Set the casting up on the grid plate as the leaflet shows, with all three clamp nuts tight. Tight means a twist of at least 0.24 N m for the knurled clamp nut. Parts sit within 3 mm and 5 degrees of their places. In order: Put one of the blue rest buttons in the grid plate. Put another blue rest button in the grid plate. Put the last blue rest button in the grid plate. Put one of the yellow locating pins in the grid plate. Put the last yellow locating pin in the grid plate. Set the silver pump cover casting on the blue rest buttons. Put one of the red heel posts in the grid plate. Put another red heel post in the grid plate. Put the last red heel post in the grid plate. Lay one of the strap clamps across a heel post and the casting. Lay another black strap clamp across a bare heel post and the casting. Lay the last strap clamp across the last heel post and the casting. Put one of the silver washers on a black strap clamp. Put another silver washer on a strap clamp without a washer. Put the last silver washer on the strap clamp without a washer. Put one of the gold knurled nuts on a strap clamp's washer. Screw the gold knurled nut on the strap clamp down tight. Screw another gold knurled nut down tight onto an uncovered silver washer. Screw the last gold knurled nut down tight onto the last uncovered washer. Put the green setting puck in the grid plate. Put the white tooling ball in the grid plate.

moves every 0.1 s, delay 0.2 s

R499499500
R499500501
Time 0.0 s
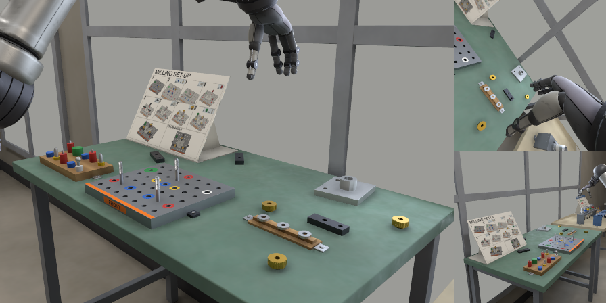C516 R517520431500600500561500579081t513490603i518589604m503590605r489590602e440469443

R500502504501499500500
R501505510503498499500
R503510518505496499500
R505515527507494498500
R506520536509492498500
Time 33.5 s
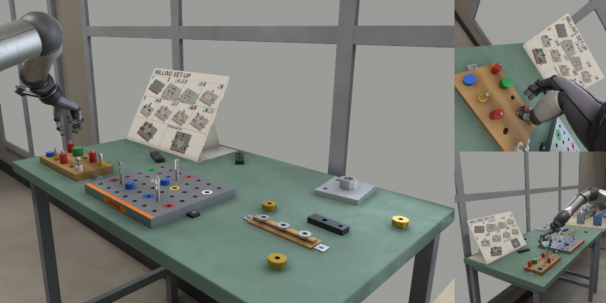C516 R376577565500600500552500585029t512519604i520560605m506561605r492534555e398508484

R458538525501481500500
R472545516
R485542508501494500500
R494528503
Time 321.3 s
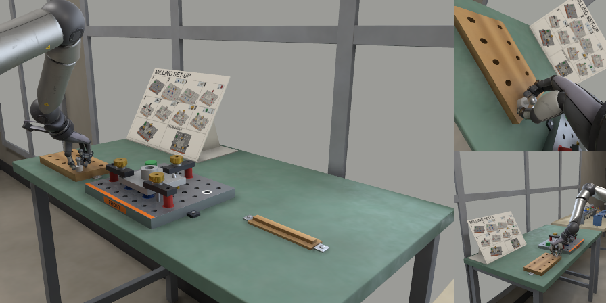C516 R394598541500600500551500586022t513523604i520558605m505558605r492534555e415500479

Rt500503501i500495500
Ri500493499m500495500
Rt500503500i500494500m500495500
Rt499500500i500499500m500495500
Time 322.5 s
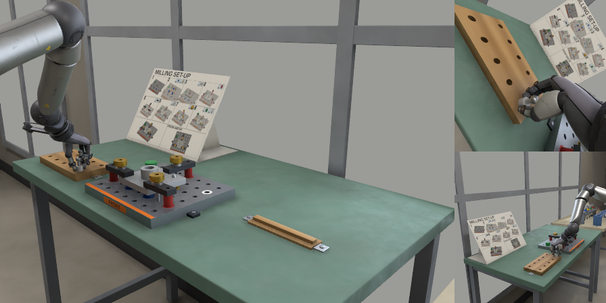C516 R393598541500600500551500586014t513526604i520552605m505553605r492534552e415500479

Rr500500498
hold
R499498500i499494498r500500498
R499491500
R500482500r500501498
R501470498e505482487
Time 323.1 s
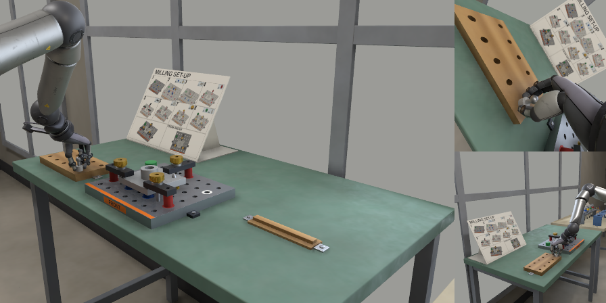C516 R394598541500600500551500586013t513526604i520552605m505552605r492534549e415500478

R506462496500501500500e508477481
R520457490500505500500e514474471
R536458482499509500500t501511497m500495498r500501499e520474463
R551465476499513500500t501513497i499493498m500494498e526480457
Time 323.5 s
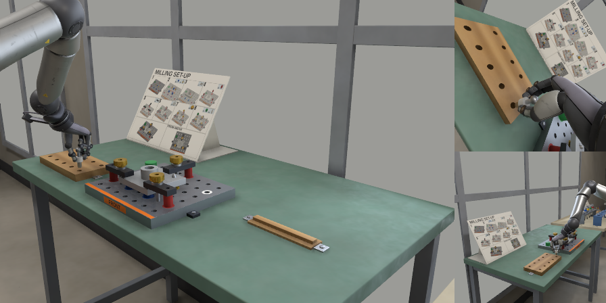C516 R395588540500600501552500586013t513526604i520552605m505552605r492535548e417494473

R560475471500515500500t501514496
R565486469500516500500
R567493468500516500500m500493497
R568497468500516500500i499492498
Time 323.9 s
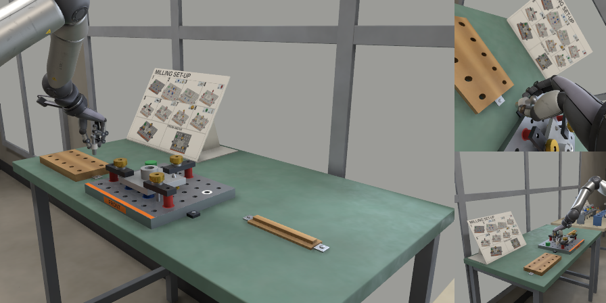C516 R413579532500600500564500577013t513526604i520552605m505552605r492536547e425489460

R568499468499516499500
R568499468499517499500e522509461
R568499468499517499500
R568499468500517500500
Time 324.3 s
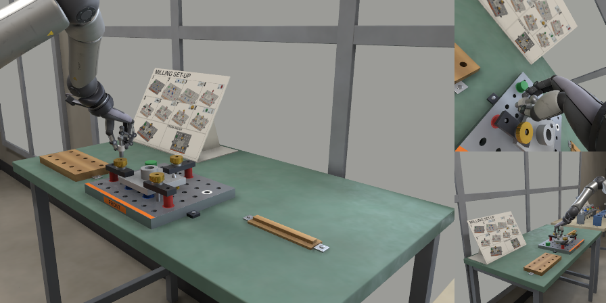C516 R434578522500600500576500565013t513526604i521551606m505552605r492536547e433490447

R568500468500516500500
R568500468500516500500
R568500468500517499500
R568503468500517499500e510514478
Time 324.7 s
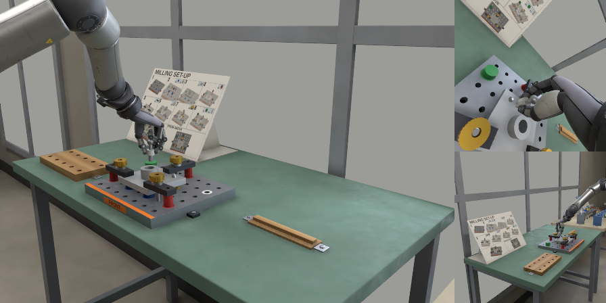C516 R456578512499600500586500550013t513526604i521551606m505552605r492536547e438493436

R567507468500517499500e509516483
R563517470499515499500e510521490
R557526473499514499500e509523498
R540532480e508522505
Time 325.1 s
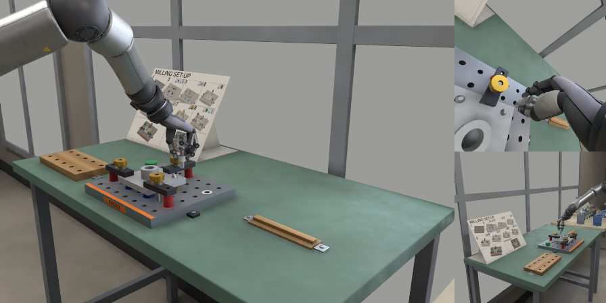C516 R477580502500600500594500534013t513526604i521551606m505552605r492536547e441498430

R524532488500506499500
R510523494
hold
hold
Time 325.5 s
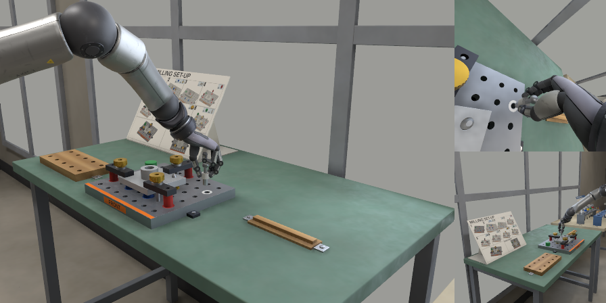C516 R488590497500600500597500526013t513526604i521551606m505552605r492536547e443504431

hold
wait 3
R499499501
R498499501
hold
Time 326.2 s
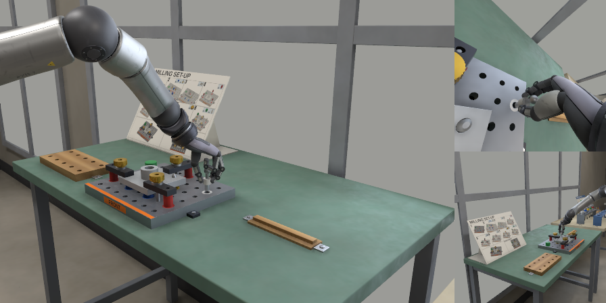C516 R488592497500600500597500526013t513526604i521551606m505552605r492536547e443505432

Rt502513496i498492497
R499499500
hold
hold
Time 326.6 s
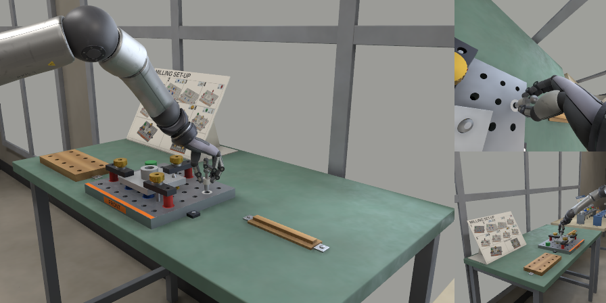C516 R488592497500600500597500526013t513526604i520551605m505552605r492536547e443505432

hold
R499500500
R499502500
R500504500
R500506500
R499506500
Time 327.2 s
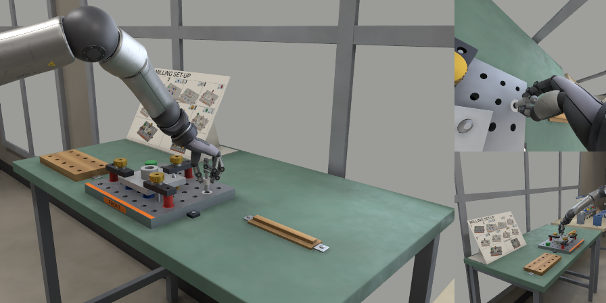C516 R488592497500600500597500526013t513526604i520551605m505552605r492536547e443505432

R499506500
R498507499
R499507500
R499507500
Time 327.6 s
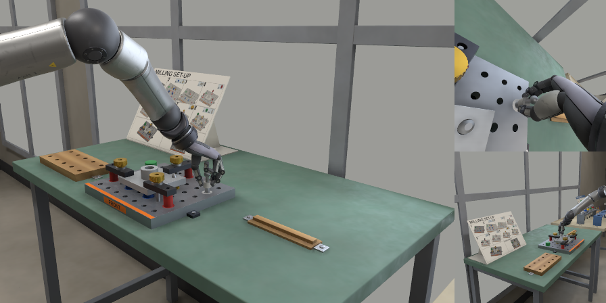C516 R488594497500600500597500526013t513526604i520551605m505552605r492536547e443506433

R499507500
R499505499
R499503499
hold
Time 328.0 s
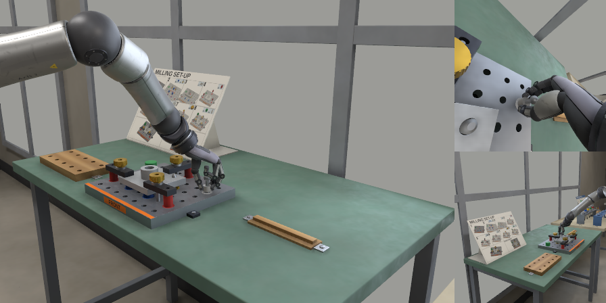C516 R488597497500600500597500526013t513526604i520551605m505552605r492536547e443507435

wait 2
Rt501508498i499496499m500497499
Rt500501500i500499500m500499500
Rt500499500i500501500m500501500
Rt500497500i500503500m500503500
Rt500496500i500504500m500504500
R499500500t500496500i500506500m500505500r500499502
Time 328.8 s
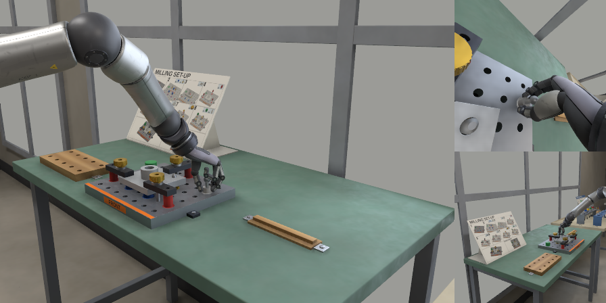C516 R488597497501600500597500526017t513524605i520553606m505554605r492536547e443507435

Ri500504500m500503500r500499504
Rr500499504
Rr500499505
Rr500499504
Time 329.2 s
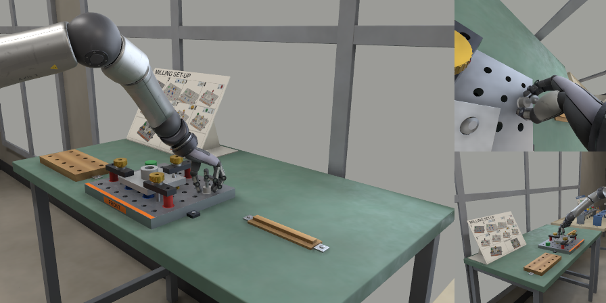C516 R488598497500600500597500526025t513520605i520558606m505558605r492535550e443507435

Rr500499504
hold
hold
R499487500t500493500i500507500m500507500
R498473500m500508500
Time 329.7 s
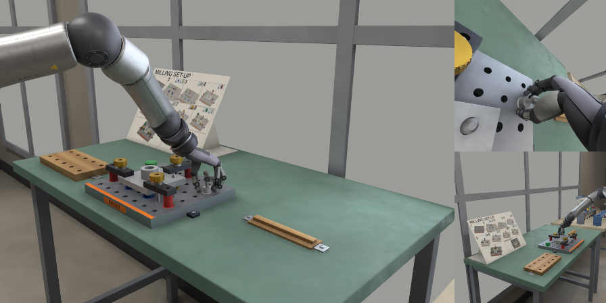C516 R488598497500600500597500526025t513520605i520558606m505558605r492533555e443507435

R495455499i500506500
R490444497
R480441494500500501500
R471444492e484461479
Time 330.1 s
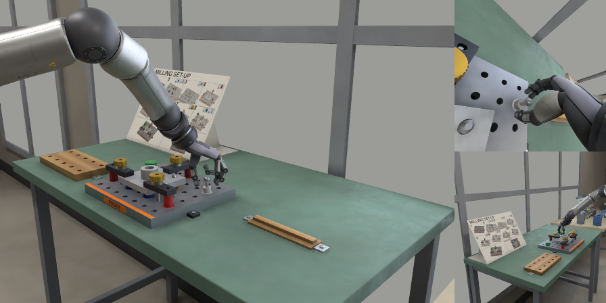C516 R487590497501600500597499526038t512514605i520565606m505565605r492533555e442502430

R468456490e479457488
R471469491e478459497
R480482493e484472501
hold
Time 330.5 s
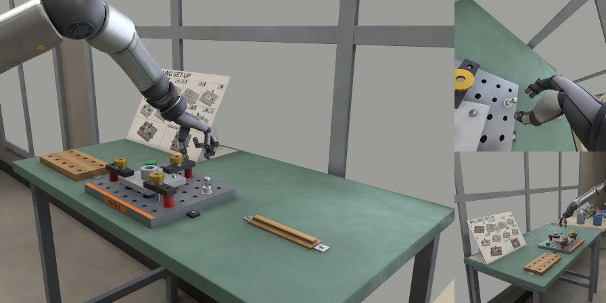C516 R479573495500600501596500526039t512513605i520565606m505566605r492533555e437490425

hold
R498499499
hold
R498499500
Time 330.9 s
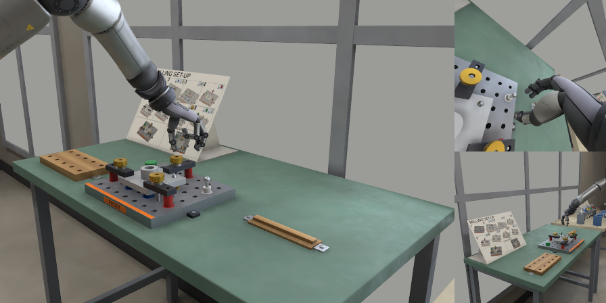C516 R476570493500600500597500526039t512513605i520565606m505566605r492533555e435486425

hold
hold
hold
hold
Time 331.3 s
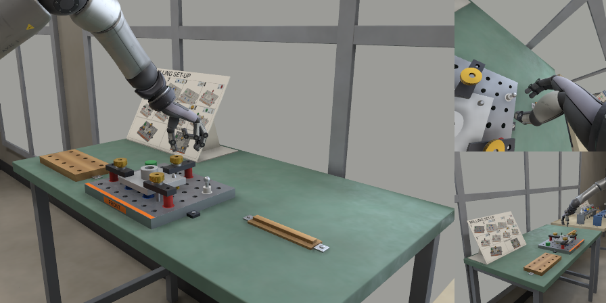C516 R476570493500600500597500526039t512513605i520565606m505566605r492533555e435486425

hold
hold
hold
hold
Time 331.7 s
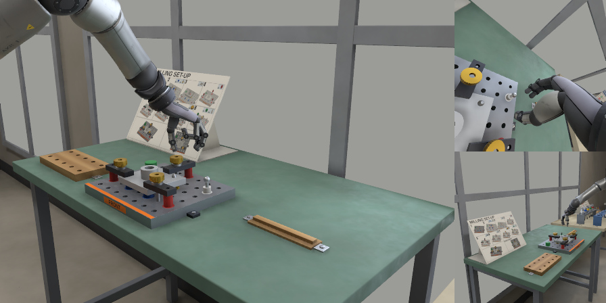C516 R476570493500600500597500526039t512513605i520565606m505566605r492533555e435486425

done
